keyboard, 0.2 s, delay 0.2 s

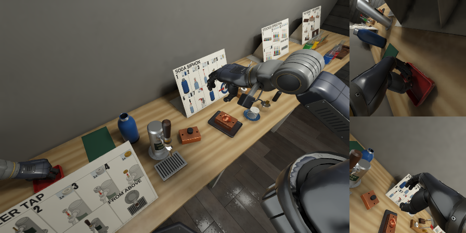R 152 341 408, -3 94 33, -67 -27 69, 48, tips 15 15 125, 23 78 125, 6 78 125, -10 40 66, -21 39 60. L -561 694 249, -16 97 17, -95 -11 -30, 14, tips 15 -31 125, 24 -60 125, 6 -60 125, -10 -43 56, -22 -42 51. Base. Head -17 49. Camera 727, 0 75 66, 100 0 0

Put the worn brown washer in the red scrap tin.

L> z5 thumb 0 4 0 index 0 -4 0 middle 0 -3 0
